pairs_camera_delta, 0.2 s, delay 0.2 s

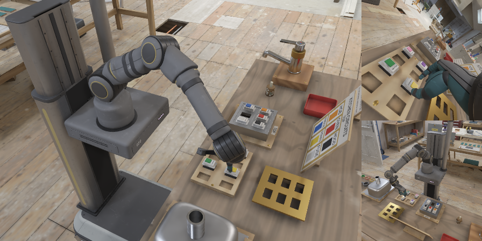R 161 135 931, 4 75 66, 46 -60 65, 18, tips 13 18 104, 13 60 105, 6 37 62. Base. Camera 787, -4 -75 -66

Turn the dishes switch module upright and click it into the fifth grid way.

position x=+1 y=+18 z=+15 rotation rx=-0.2 ry=-0.1 rz=+0.1 grip=+1 thumb thumb_x=+0 thumb_y=+0 thumb_z=+0 index index_x=+0 index_y=+0 index_z=+0 middle middle_x=+0 middle_y=+1 middle_z=+0 | base forward=+0 left=+0 turn_left=+0.0
